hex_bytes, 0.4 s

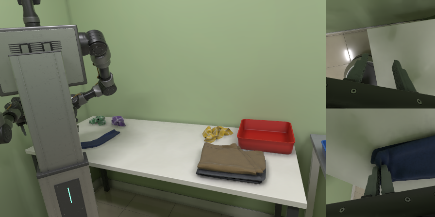R -661 600 1327, -22 97 -3, 97 23 11, 5. L -893 504 1334, -8 98 19, 71 -8 70, 50. Base. Camera 636, -2 30 95, 100 8 0

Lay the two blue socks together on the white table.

7FD8E1763B967F0803F638008008008008008008B6800800800
